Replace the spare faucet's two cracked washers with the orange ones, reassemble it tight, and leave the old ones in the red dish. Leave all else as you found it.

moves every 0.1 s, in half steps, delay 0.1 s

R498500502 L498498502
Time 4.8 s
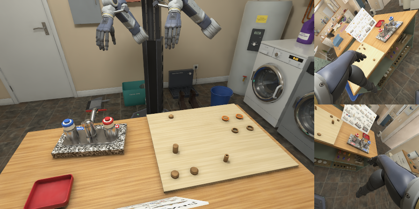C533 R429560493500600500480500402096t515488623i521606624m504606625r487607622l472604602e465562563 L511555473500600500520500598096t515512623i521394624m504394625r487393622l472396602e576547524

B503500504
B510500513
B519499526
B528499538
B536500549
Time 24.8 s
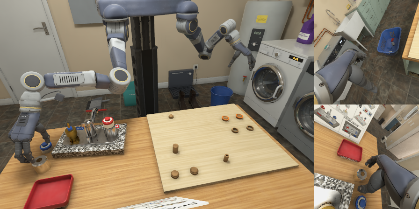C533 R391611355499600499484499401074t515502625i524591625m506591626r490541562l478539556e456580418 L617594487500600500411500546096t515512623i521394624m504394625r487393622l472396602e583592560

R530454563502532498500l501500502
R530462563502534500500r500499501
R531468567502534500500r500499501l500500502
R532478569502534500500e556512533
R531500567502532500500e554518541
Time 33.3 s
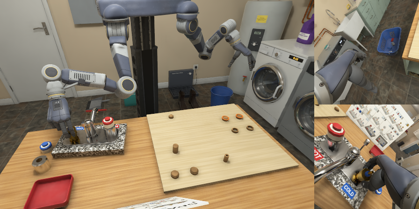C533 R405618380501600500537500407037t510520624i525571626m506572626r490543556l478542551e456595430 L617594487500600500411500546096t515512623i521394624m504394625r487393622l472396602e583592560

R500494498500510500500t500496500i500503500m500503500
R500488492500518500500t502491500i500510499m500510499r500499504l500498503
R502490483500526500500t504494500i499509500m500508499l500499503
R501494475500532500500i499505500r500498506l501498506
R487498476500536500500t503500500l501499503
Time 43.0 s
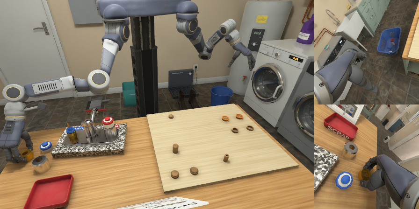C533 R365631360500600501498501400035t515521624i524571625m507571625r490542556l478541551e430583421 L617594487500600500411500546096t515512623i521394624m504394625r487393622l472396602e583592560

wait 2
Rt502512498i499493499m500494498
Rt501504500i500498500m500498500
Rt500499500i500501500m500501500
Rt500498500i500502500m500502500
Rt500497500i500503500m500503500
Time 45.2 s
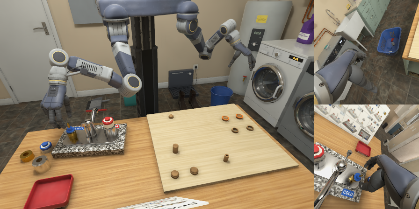C533 R404604381500600500498500400051t515513624i524580626m507580626r490541566l479539560e462591428 L617594487500600500411500546096t515512623i521394624m504394625r487393622l472396602e583592560

hold
hold
R500520500t500505500i500495500m500495500
R500542500
R498546502t500505500i500494500m500495500
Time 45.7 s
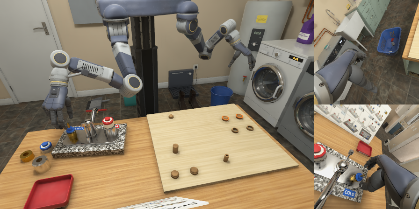C533 R405608380500600500498500400044t515517624i524576626m507576626r490541566l479539560e463593430 L617594487500600500411500546096t515512623i521394624m504394625r487393622l472396602e583592560

R498534502t500504500i500494500m500495500
R498518502t500504500i500494500m500494500
Rt500504500i500494500m500494500
R500500500t500504500i500494500m500494500
Rt500504500i500494500m500494500
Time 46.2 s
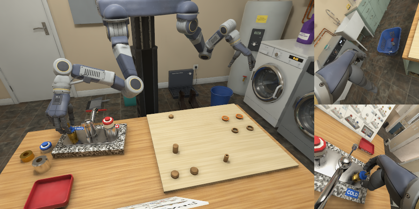C533 R405613381500600500498500400029t515523624i524567626m507567626r490541566l479539560e463596433 L617594487500600500411500546096t515512623i521394624m504394625r487393622l472396602e583592560

Rt500505500i500494500m500494500
Rt500505500i500494500m500494500
Rt500505500i500494500m500494500
Rt500505500i499493500m500494500
Rt500505500i499493500m500494500
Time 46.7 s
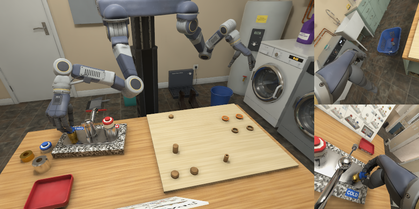C533 R405613380500600500498500400013t515530625i524558626m507558626r490541566l479539560e463596433 L617594487500600500411500546096t515512623i521394624m504394625r487393622l472396602e583592560

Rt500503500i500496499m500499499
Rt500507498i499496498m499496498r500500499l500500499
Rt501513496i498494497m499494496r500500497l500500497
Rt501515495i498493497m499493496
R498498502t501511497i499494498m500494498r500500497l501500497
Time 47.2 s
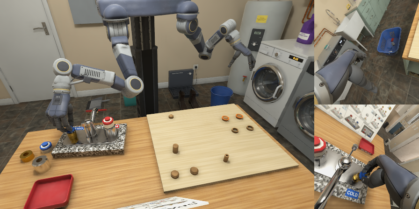C533 R405613380500600500498500400010t515532624i524556626m506557625r490540563l479539557e463596433 L617594487500600500411500546096t515512623i521394624m504394625r487393622l472396602e583592560

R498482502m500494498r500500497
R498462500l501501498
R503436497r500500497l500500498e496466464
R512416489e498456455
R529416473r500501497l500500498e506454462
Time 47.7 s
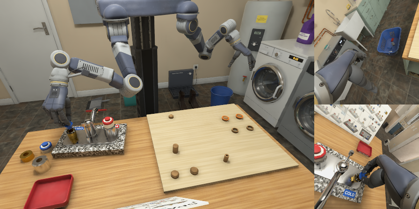C533 R406600379500600500498500400009t516532624i524554625m506558626r490540559l479540554e463590426 L617594487500600500411500546096t515512623i521394624m504394625r487393622l472396602e583592560

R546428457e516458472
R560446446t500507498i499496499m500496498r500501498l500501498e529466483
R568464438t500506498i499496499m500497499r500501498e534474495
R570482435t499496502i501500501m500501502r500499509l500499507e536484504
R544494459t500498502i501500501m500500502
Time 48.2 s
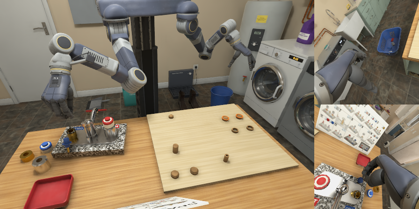C533 R422588364500600501498501400000t515540622i523551625m506551624r490541559l479540553e470581423 L617594487500600500411500546096t515512623i521394624m504394625r487393622l472396602e583592560

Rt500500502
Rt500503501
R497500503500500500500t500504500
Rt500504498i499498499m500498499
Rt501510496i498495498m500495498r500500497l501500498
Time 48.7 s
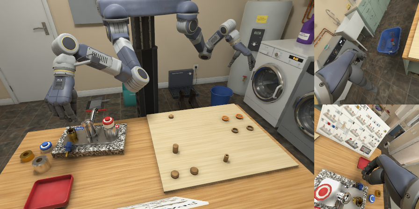C533 R424588362500600501498501400000t515541624i524551625m506551625r490540566l478539559e471581423 L617594487500600500411500546096t515512623i521394624m504394625r487393622l472396602e583592560

Rt502514494i498492497m500496498r500500498
Rt501511496i499497499m500496498r500500498
Rt500496501i502513503m499491489
Rt500476504i498535504m498486472
Rt498459503i495543501m501492458r500500501l500500501
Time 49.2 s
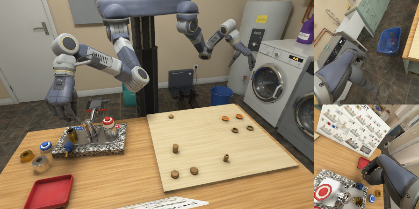C533 R424588362500600501498501400002t516536625i525565629m505541612r490540564l479539557e471581423 L617594487500600500411500546096t515512623i521394624m504394625r487393622l472396602e583592560

Rt498456499i493537496m501502464r500500502l500500502
Rt500469496i495523495m501505482
Rt501483496i496514496
Rm500502497
hold
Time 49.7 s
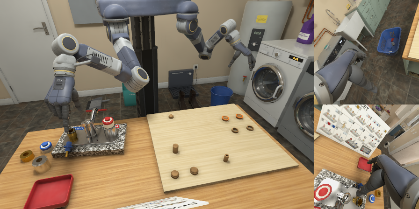C533 R424588362500600501498501400070t515489623i516605624m506542576r490540566l479539559e471581423 L617594487500600500411500546096t515512623i521394624m504394625r487393622l472396602e583592560

Rt500502500i499500500
R490498500500508502500t500513501i499491501
R475498499503520503500t500516501i499488502
R467500499505530505500t500514501i500488501
R465504500507534505500t500513500i500487500
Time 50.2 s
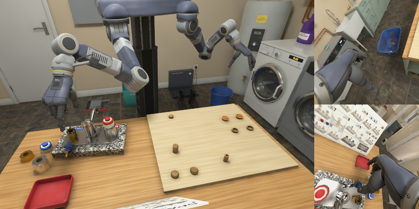C533 R420588362498600503484503401050t515504624i515594626m506544574r490540566l479539559e470581423 L617594487500600500411500546096t515512623i521394624m504394625r487393622l472396602e583592560

R469508499507536505500t500513500i500489500
R473510498506536507500t500512500i500489500
R479514498506534507500t500510500i500488500
R482516500506536507500t500508500i500488500
R484518500506536507500t500501500i500497500
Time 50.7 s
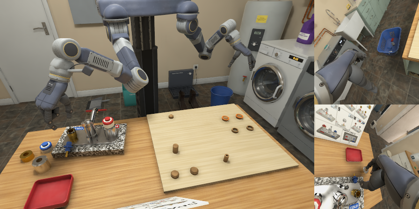C533 R413591362495599510452507412023t515521625i515574626m506544574r490540566l479539559e470582423 L617594487500600500411500546096t515512623i521394624m504394625r487393622l472396602e583592560

R485518499508534507500t501508499i501492499m500500498r500500498l500500499
R485520499508534507500t500500499i500497500m500500501r499500500l500500501
R487520499506536507500t501506499i501492499m500500499r500500499l500500499
R490520500506536507500t500498500i500501500m500500501r500500501l500500501
R490520500508536507500
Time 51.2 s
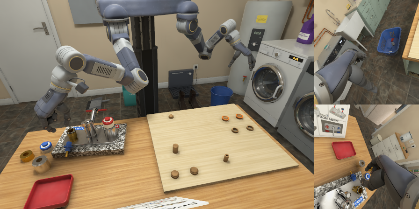C533 R410597361493598519426508434015t516526624i516567625m506544573r490540565l479539559e470583424 L617594487500600500411500546096t515512623i521394624m504394625r487393622l472396602e583592560

R492522500508536507500
R494522499506536507500e498490492
R494522499506534507500
R494524501506534507500
R494526501508536507500
